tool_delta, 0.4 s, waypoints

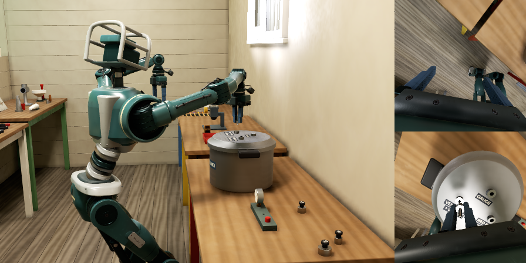R 186 341 1883, 0 100 0, 77 0 -64, 17. L -211 278 2243, 0 100 0, 49 0 -87, 110. Base. Camera 629, 0 20 98, 100 1 0

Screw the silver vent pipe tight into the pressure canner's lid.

R497498509500500500483 L500500500 B500500500
